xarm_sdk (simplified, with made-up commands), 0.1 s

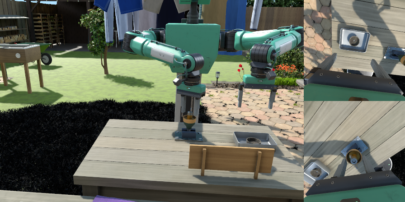R 705 -5 124, 0 0 -100, -49 -87 0, 50. L 707 257 168, 0 0 -100, 0 -100 0, 110. Camera 1743 -40 508, -94 -12 -31, -13 99 1
right.set_servo_cartesian([705.1, -4.8, 124.0, -179.9, -0.2, -29.1])
right.set_gripper_position(385)
left.set_servo_cartesian([707.3, 256.6, 167.6, -179.9, 0.2, 0.0])
left.set_gripper_position(849)

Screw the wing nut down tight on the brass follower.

right.set_servo_cartesian([704.9, -5.1, 125.0, -179.8, -0.3, -29.1])
right.set_gripper_position(76)
left.set_servo_cartesian([707.2, 256.5, 167.7, -179.9, 0.2, 0.0])
